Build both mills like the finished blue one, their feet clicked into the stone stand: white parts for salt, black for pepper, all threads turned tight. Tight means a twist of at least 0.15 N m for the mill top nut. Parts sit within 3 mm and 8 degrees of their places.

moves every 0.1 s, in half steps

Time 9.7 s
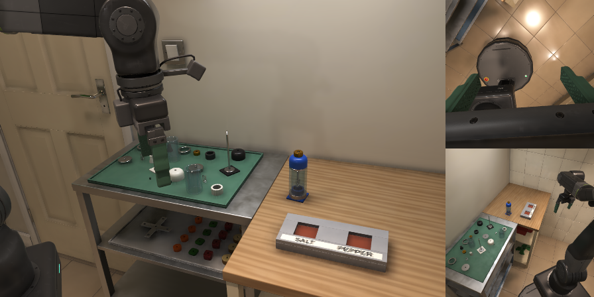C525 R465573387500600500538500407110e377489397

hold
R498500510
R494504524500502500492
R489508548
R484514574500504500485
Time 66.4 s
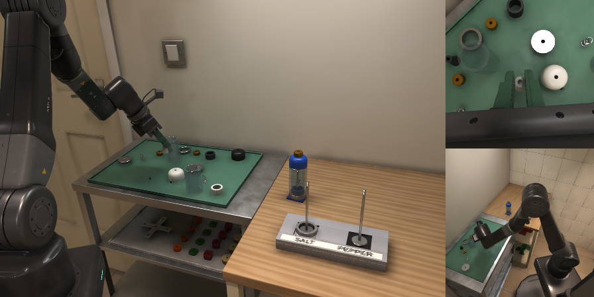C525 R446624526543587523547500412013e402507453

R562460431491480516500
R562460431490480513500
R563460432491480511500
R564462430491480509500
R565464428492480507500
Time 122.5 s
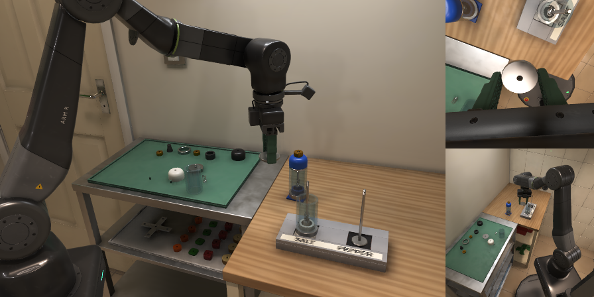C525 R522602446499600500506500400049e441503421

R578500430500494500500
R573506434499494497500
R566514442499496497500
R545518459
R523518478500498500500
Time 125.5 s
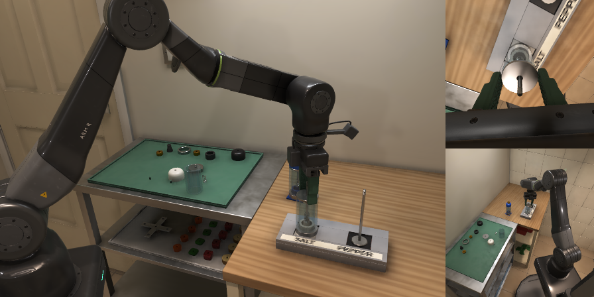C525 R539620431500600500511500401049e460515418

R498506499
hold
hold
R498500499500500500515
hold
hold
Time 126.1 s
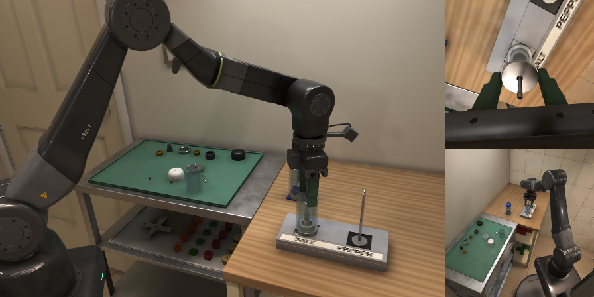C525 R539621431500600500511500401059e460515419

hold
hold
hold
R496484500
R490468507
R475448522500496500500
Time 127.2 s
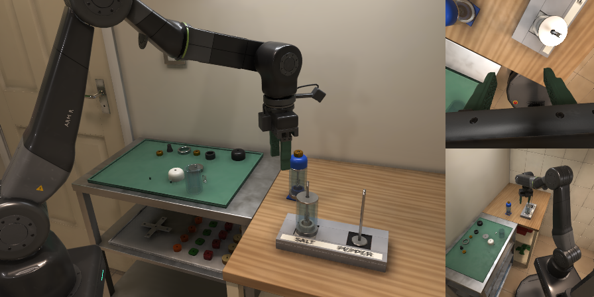C525 R523602445500600500520500402064e443504421

R427458566500488500500
R426464568502488501500
R423472569501488503500
R422480570499486502500
R422492570500486500500
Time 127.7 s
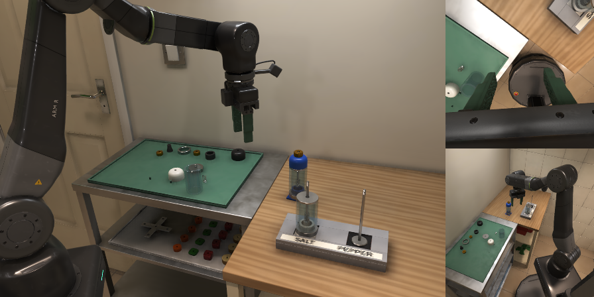C525 R503593465500600499532499405064e428499423

R421504570502488501500
R421518568502488501500
R425528569502486501500
R428538567502488501500
R430548563500488500500
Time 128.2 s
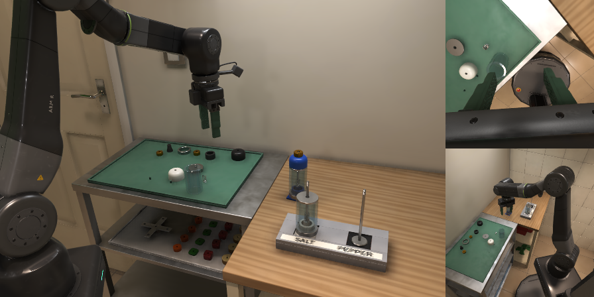C525 R482599484500600500543500410064e420498430

R432556559500488500500
R435560556502490501500
R438562555502490501500
R440566554502490501500
R441568553502490501500
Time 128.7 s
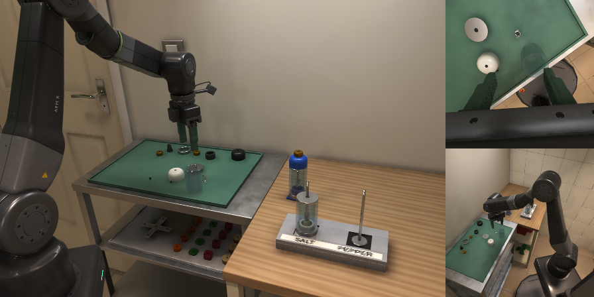C525 R465616501500600499552499415064e418503443

R442568551502490501500
R446568548500490500500
R455566541500492500500
R471552524
R485534509502498501500
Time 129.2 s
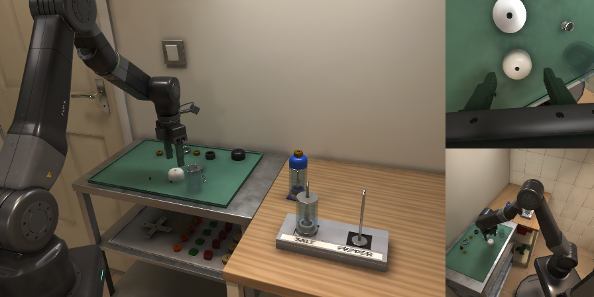C525 R452635513500600499558499419064e415512457

R495514502
hold
hold
R499500497
hold
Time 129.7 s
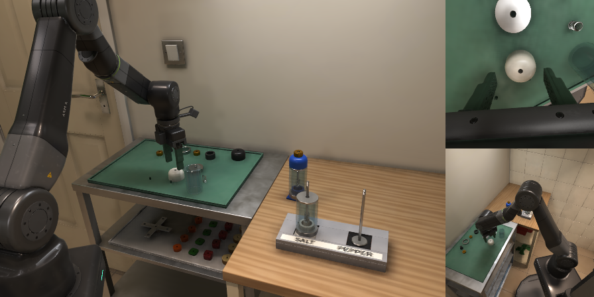C525 R451637513500600500559500419064e415513458

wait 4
R501498498
R502498496
hold
hold
hold
R499508497
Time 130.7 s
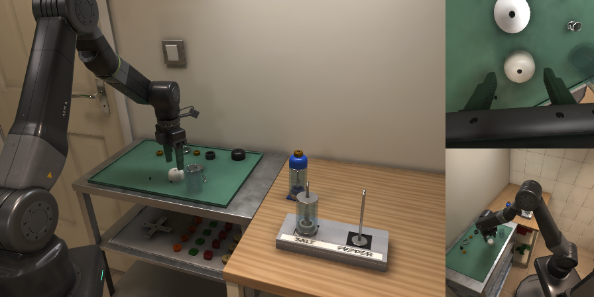C525 R451637513500600500559500419064e416513458

R499518497
R499534497
R498544499
R498538499
R499524497
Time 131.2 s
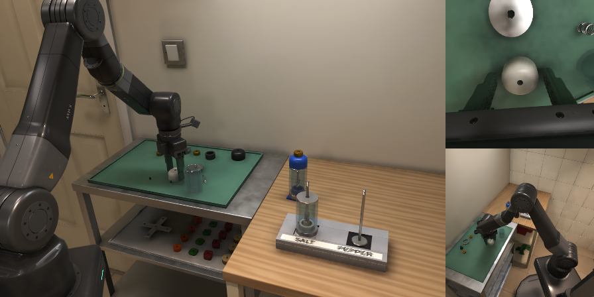C525 R451646513500600499559500419064e417517463

R499510497
R499504497
hold
R499498497500500500460
R501498498500500500460
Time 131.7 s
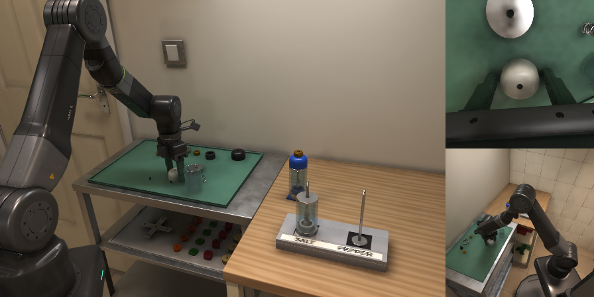C525 R451648513500600499559500419064e417518464

R501498498500500500460
R499498497500500500460
R498498499501500498490
R498498499501500498490
R499498497500500500490
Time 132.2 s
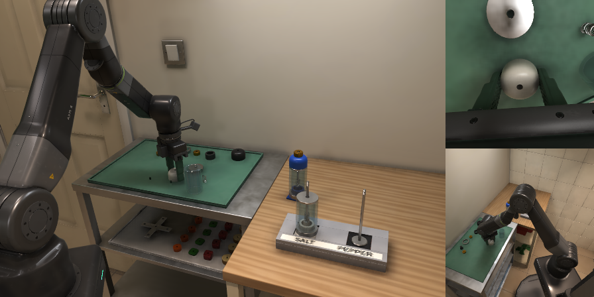C525 R451647513500600500559499419048e417518464

hold
hold
hold
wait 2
R501486498
R502468496
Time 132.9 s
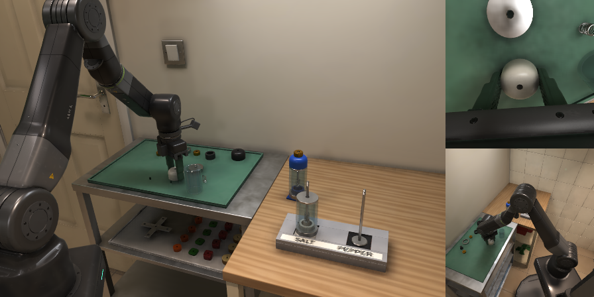C525 R451645513500600499559499419048e417517463

R506442492
R514424484500502500500
R528416473500506500500
R540418459500508500500
R552430449500508500500
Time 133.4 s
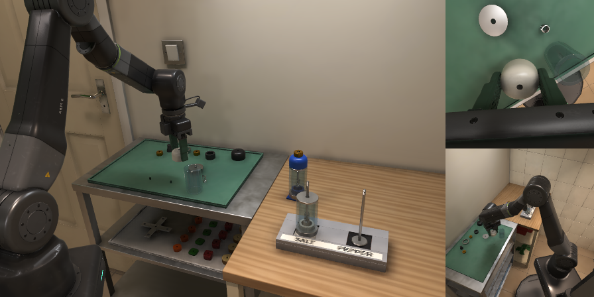C525 R457627507500600500556500417048e417508450

R560446439500510500500
R567460434500512500500
R570470433500512500500
R572476432498512499500
R573480430498512499500
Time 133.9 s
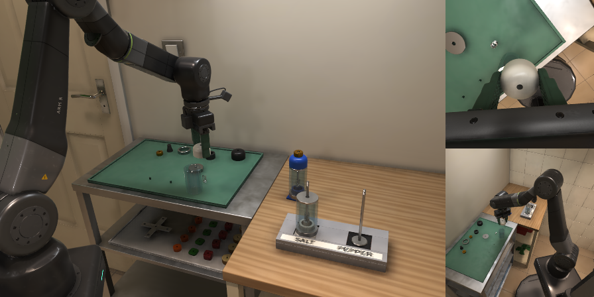C525 R478616488500600500545500411048e423503438

R573482430500512500500
R571482429500514500500
R571480429498514499500
R573480430499512497500
R574482428501512498500
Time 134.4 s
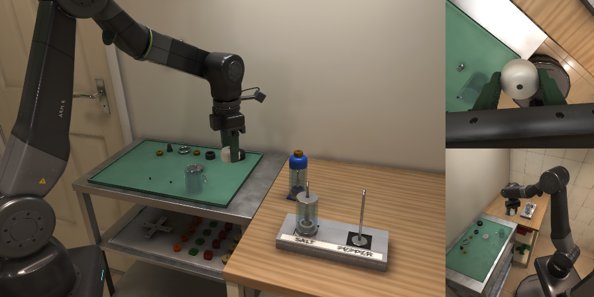C525 R499611469500600500534500406048e431502430

R572482427500512500500
R571480429498512499500
R571480431498512499500
R571482429500514500500
R571484429500514500500
